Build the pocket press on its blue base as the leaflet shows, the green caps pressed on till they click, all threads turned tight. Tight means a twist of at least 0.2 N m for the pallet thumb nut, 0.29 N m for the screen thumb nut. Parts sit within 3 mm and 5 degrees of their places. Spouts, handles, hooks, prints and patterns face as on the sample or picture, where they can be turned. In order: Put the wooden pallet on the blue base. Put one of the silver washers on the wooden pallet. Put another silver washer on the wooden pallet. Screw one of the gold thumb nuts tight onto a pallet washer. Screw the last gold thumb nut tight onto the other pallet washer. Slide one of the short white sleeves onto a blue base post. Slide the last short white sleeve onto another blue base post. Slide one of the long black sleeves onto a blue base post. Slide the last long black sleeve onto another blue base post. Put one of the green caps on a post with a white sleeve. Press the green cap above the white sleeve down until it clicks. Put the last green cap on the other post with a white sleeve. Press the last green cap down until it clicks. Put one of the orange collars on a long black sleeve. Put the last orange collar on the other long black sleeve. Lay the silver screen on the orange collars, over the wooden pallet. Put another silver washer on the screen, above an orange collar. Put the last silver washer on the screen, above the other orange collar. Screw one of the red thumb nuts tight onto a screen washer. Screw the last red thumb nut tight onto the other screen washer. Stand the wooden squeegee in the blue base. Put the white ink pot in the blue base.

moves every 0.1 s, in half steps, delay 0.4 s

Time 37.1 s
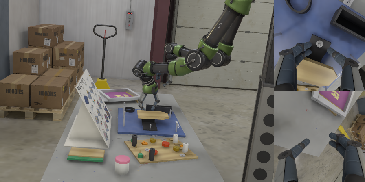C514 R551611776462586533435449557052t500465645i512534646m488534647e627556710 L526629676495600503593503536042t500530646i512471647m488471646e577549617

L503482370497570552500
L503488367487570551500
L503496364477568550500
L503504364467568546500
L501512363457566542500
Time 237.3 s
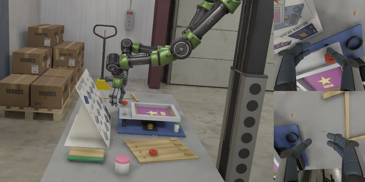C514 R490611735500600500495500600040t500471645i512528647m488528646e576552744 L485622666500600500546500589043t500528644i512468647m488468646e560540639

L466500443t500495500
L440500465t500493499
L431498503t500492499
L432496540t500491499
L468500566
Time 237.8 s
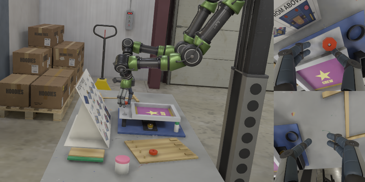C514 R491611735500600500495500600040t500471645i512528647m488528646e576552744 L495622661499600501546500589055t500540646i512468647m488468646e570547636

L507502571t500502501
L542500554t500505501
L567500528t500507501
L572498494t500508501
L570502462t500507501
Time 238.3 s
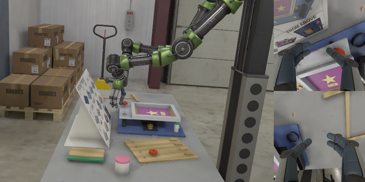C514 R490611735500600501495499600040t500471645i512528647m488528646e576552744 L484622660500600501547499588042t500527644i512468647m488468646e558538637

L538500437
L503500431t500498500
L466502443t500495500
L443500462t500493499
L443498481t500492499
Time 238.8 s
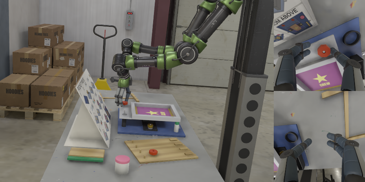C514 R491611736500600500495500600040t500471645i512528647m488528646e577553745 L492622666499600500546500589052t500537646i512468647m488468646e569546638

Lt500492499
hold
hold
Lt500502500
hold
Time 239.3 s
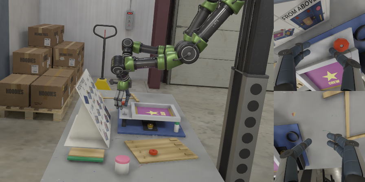C514 R491611735500600501495499600040t500471645i512528647m488528646e576552744 L489622656500600501547499588047t500533645i512468647m488468646e564543634

hold
Lt500503500
L495500511t500503501
L484498534
L487496554t500503501
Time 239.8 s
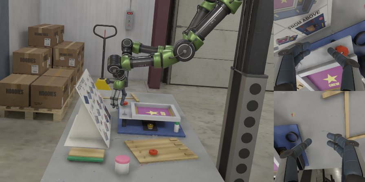C514 R491611735500600500495500600040t500471645i512528647m488528646e576552744 L486622656500600500546500589046t500531645i512468647m488468646e561541635

L503498566
L530500559t500507501
L555502541t500509501
L570502511t500511501
L575502480t500511501
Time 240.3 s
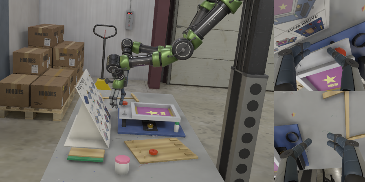C514 R490611735500600500495500600040t500471645i512528647m488528646e576552744 L484622659500600501546500589044t500529645i512468647m488468646e559539636

L555500451
L520498436t500499500
L483500440t500497500
L451502456t500494499
L436500486t500492499
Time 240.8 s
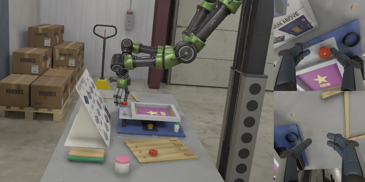C514 R490611736500600500495500600040t500471645i512528647m488528646e577553744 L491622667500600500546500589054t500539646i512468647m488468646e567545638

L430498521t500491499
L440496554t500492499
L482500571
L523502563t500503501
L555500544t500506502
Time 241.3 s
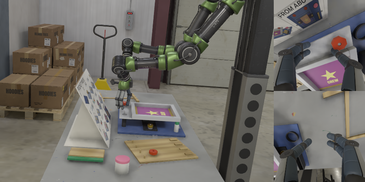C514 R491611735500600500495500600040t500471645i512528647m488528646e576552744 L492623656502600501548499588054t500539645i512468647m488468646e565544634

L571500513t500508502
L575500480t500508502
L557502449t500503501
L520500433
L482500438t500496500
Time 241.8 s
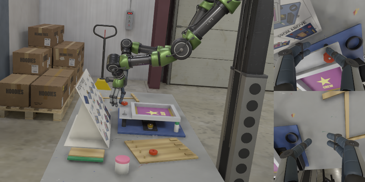C514 R490611736500600500495500600040t500471645i512528647m488528646e576552744 L485622666499600501546500589042t500527644i512468647m488468646e561541639

L449502454t500494499
L436500486t500492499
L431496523t500492498
L442494544t500496499
L470498540
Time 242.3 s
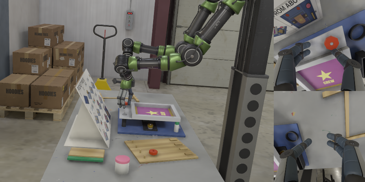C514 R491611735500600500495500600040t500471645i512528647m488528646e576552744 L494622660500600501546499589055t500540647i512468647m488468646e570546635

L491498524t500504501
Lt500504501
Lt500503501
hold
Lt500502500
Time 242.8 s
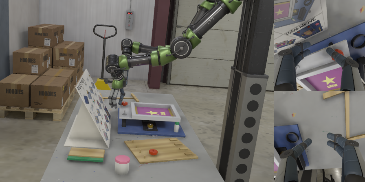C514 R490611735500600500495500600040t500471645i512528647m488528646e576552744 L483623661500600501547499588043t500528644i512468647m488468646e557538637

L510500510t500502500
L523498528t500502500
L540498536
L557500530t500504500
L563500521t500505501
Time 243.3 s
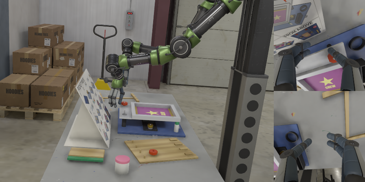C514 R491611735500600500495500600040t500471645i512528647m488528646e576552744 L483622662499600500546500589047t500532646i512468647m488468646e557537637

L558502511t500505500
L538500509
L521500512t500499500
L510502513t500498500
Lt500497500
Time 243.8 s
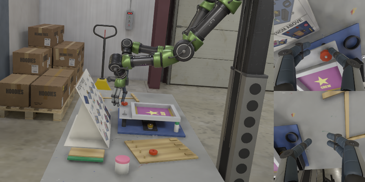C514 R490611736500600500495500600040t500471645i512528647m488528646e577552744 L488622668499600500545500589050t500535646i512468647m488468646e564543639

Lt500498500
hold
L504498501
hold
hold
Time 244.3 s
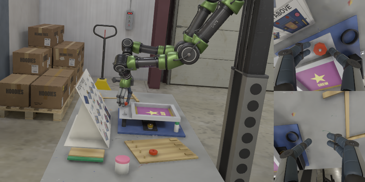C514 R491611735500600500495500600040t500471645i512528647m488528646e576552744 L493623669500600500546500589049t500534646i512468647m488468646e568545639

L504496498t500495500i500505500m500504500
L507496498500502500500
L507496498500516500500t500495500i500505500m500504500
L506498500500534500500t500495500i500505500m500504500
L503498500500560500500t500495500i500505500m500504500
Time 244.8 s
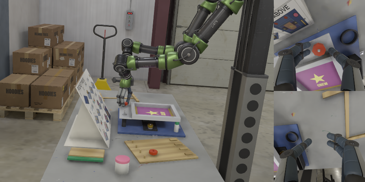C514 R491611735500600500495500600040t500471645i512528647m488528646e576552744 L493623670500600500546500589048t500533645i512468647m488468646e568545639

L503498500500584500500t500495500i500505500m500504500
L501498499500598500500t500495500i500500499m500504500
L503498500500606500500t500495500i500499500m500504501
L503496500499608499500t500500499i500499500m500504501
L504496498499610499500t500499499m500499500
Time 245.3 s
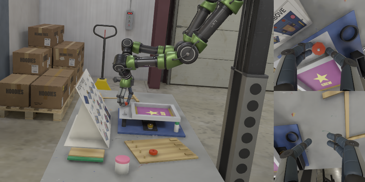C514 R491611735500600500495500600040t500471645i512528647m488528646e576552744 L494623670500600500558500581035t500526646i512475647m488474646e566544640

L503496500500610497500t500486495i500510497m500509497
L504496498500608497500t500475490i500519494m500517493
L504496501501588499500t500473488i500522493m500521492
L504494501500564500500t500471486i500523492m500524491
L504494501500536500500t500469484i500525490m500526489
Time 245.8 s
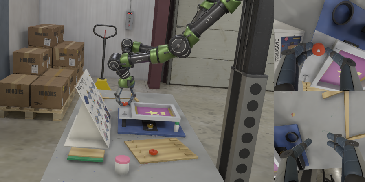C514 R491611735500600500495500600040t500471645i512528647m488528646e576552744 L494623670499600500597501526031t500524645i512475647m488477647e556535646

L504494501500518500500
hold
Lt500470484
hold
hold
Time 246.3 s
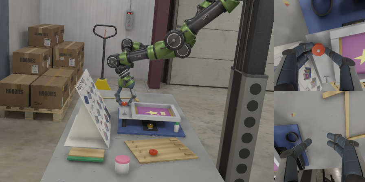C514 R490611735500600500495500600040t500471645i512528647m488528646e576552744 L494623670501600500596500472025t500520644i512477646m488478646e552531651

L503494503500516500500
L503494503500532500500
L503494503500552500500
L503494503501562501500
L503494503501560501500
L503494503501550501500
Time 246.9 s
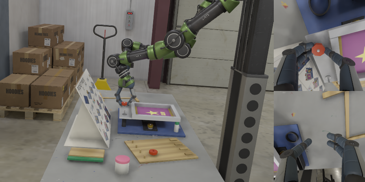C514 R490611735500600500495500600040t500471645i512528647m488528646e576552744 L494623669501600500595499467025t500520644i512477646m488478646e552531651

L504494504500532500500
hold
hold
hold
hold
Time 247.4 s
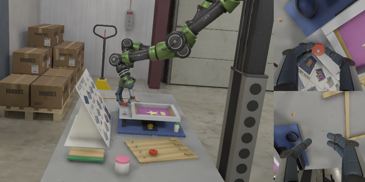C514 R490611735500600500495500600040t500471645i512528647m488528646e576552744 L494623669501600500578500437025t500520644i512477646m488478646e555533653

L504494504500518500500
L504494504500534500500
L504494504501554501500
L504494504501564501500
L504494504501560501500
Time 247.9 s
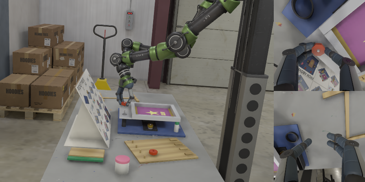C514 R490611735500600500495500600040t500471645i512528647m488528646e576552744 L494623669501600500573499432025t500520644i512477646m488478646e556533654

L506494506500550500500
L506494506500532500500
hold
hold
hold
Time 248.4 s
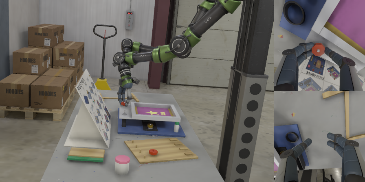C514 R490611735500600500495500600040t500471645i512528647m488528646e576552744 L494623669500600500547500412025t500520644i512478646m488478646e561537654

hold
Lt500477490i500519493m500521492
L506492506t500492497i500507498m500507498
Lt500501500i500499500m500499500
L507490504t500502500i500498500m500498500
L507484501t500502500i500497500m500497500
L507478496501504501500t500502500i500495500m500497500
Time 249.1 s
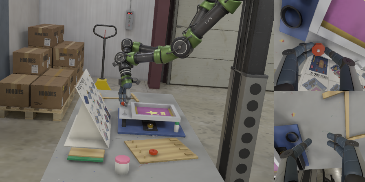C514 R490611735500600500495500600040t500471645i512528647m488528646e577552744 L493623669500600499538499408025t500520644i512478646m488478646e563539654

L511468471502510504500t500513500i500488500m500488500
L517462444502518507500t500518500i500485500m500484500
L530468407502528510500m500487500
L541476379502534513500
L548486360499538513500
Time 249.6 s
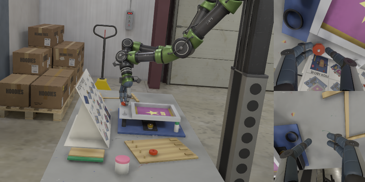C514 R491611735500600500495500600040t500471645i512528647m488528646e576552744 L494620670500600500536500407034t500525645i512474646m488474647e564540654

L552492353496538513500t500501501
L552498350493536510500
L550500352492532509500
L549502350492526506500
L549502353493520504500
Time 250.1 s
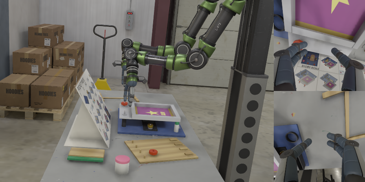C514 R491611735500600500495500600040t500471645i512528647m488528646e576552744 L500616650494600502517503402065t500542645i512460646m488460647e581551643

L549508353493514502500
L549514353493508502500
L548524355493502499500
L548532357494496497500
L546538359496490496500
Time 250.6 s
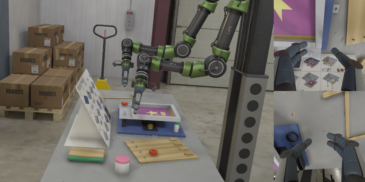C514 R491611735500600500495500600040t500471645i512528647m488528646e576552744 L509616621489599500498499400065t500542646i512460646m488460647e600557633

L546542359497484494500
L545542358500480494500
L545542358503476491500
L545542358504472490500
L544540365505472489500
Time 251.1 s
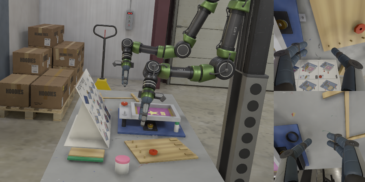C514 R491611735500600500495500600040t500471645i512528647m488528646e576552744 L517621593491600497498496400065t500542646i512460646m488459647e608558629

L537532386504474490500
L529524412505480491500
L519514446
hold
hold
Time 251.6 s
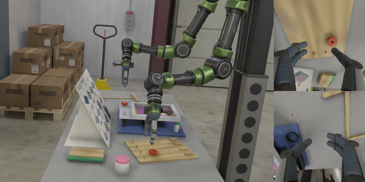C514 R491611735500600500495500600040t500471645i512528647m488528646e576552744 L526630566497600498514499401065t500542646i512460646m488459647e601557624

L503498500499498499500
hold
L501498501
hold
hold
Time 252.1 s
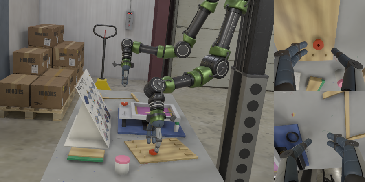C514 R491611735500600500495500600040t500471645i512528647m488528646e576552744 L528633557500600500521500402065t500542646i512460646m488459647e596556618

hold
L501498501
hold
L502498504
hold
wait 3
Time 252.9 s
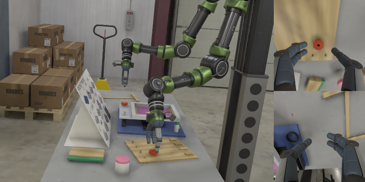C514 R491611735500600500495500600040t500471645i512528647m488528646e576552744 L528632557501600500522500402065t500542646i512460646m488459647e596556618

L503508500t500495500i500505501m500505500
L501520501500500503500
L501526501m500505500
L501528501t500495500i500505500m500505500
L501524501t500495500i500505500m500505500
L503522500t500495500i500505500m500505500
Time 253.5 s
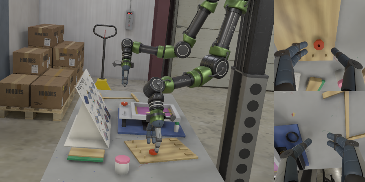C514 R491611735500600500495500600040t500471645i512528647m488528646e576552744 L528633557501600500522500402061t500540646i512462646m488461647e596556618

L503518500t500494500i500505500m500505500
L503512500t500494500i500506500m500505500
L501508501t500494500i500506500m500505500
Lt500494500i500506500m500505500
L501500501t500494500i500506500m500505500
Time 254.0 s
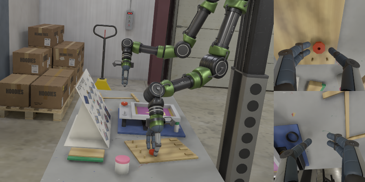C514 R491611735500600500495500600040t500471645i512528647m488528646e576552744 L528638557500600500522500402047t500533646i512469647m488468647e595555618

Lt500494500i500506500m500505500
Lt500494500i500506500m500505500
Lt500499500i500501500m500505500
Lt500495498i500504498m500503499
Lt500490496i500507497m500506498
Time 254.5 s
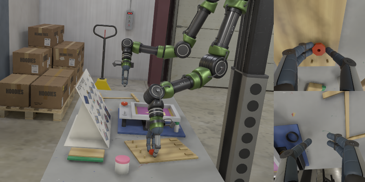C514 R491611735500600500495500600040t500471645i512528647m488528646e576552744 L528640557500600500522500402031t500524646i512477647m488475647e594555617

L501498501m500505498
L500492503t500491497m500506498
L497482509
L487470531i500508498
L474462556
L458456587
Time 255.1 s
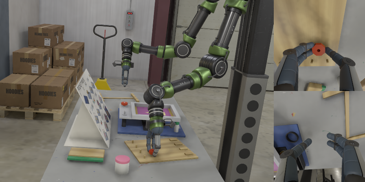C514 R491611735500600500495500600040t500471645i512528647m488528646e576552744 L528640557500600500522500402028t500522645i512478647m488477647e594555617

L447452610
L441450626
L438450632m500508498
L437452633t500490497i500509497
L434452633t500489496i500510497m500509497
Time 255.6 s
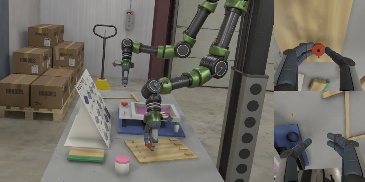C514 R491611735500600500495500600040t500471645i512528647m488528646e576552744 L525635564500600500522500402027t500522645i512478647m488477647e595556620

L434452633
L434452633
L435454634t500490497
L435456634t500491498i500509498m500508498
L435460634t500490497m500509497
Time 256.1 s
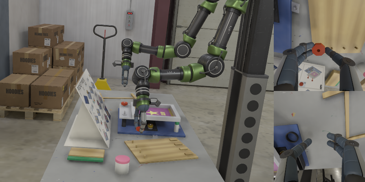C514 R491611735500600500495500600040t500471645i512528647m488528646e576552744 L513626589500600499522499402027t500521645i512478647m488477647e592556625

L438466629t500493498i500507498m500507498
L449474609
L461480584
L479488551m500506498
hold
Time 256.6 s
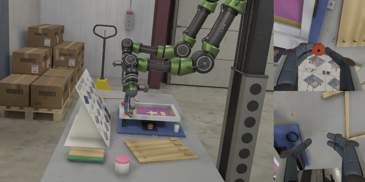C514 R491611735500600500495500600040t500471645i512528647m488528646e576552744 L499617615500600499522499402027t500522645i512478647m488477646e582553631

hold
hold
hold
hold
hold
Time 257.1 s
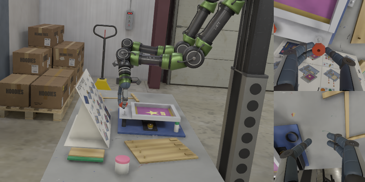C514 R490611735500600500495500600040t500471645i512528647m488528646e576552744 L492614631500600500522500402028t500522645i512478647m488477646e574549637

L504502501
L508508500
L514516500501500499500
L518522501
L518524501503500500500
L514524503
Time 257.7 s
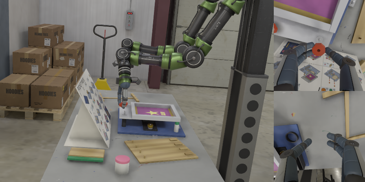C514 R491611735500600500495500600040t500471645i512528647m488528646e576552744 L492614631500600500522500402028t500522645i512478647m488477646e574549637

L510526501
L506526500
L504524498
L506522500t500491498m500507499
L503514500t500490497i500507498m500509498
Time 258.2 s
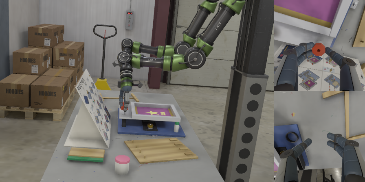C514 R491611735500600500495500600040t500471645i512528647m488528646e576552744 L494618631500600501522501402028t500522645i512478647m488477646e576549636

Lt500489497i500508498
hold
Li500506499m500509498
hold
hold
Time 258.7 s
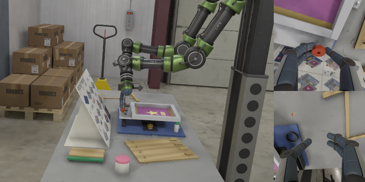C514 R491611735500600500495500600040t500471645i512528647m488528646e576552744 L495621631500600501522501402026t500522645i512480646m488477646e575549636

L499502513t500495499i500503499m500505499
L492500523497502500500t500500499i500500499m500500501
L475500529t500501500i500498500m500498500
L457500534t500500499i500496500m500495500
L453498546t500499500i500495501m500494500
L465498560t500502499i500490500m500491500
L497498569t500502499i500490500m500494500
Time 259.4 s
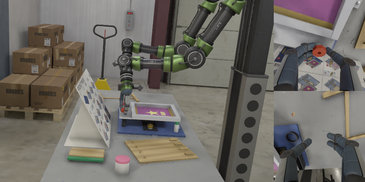C514 R491611735500600500495500600040t500471645i512528647m488528646e576552744 L495622632500600501522501402027t500524646i512482646m488478646e575549637

L533498564t500503499i500492500
L559496537t500503499
L575500505
L566502466t500504500
L544502440t500507501
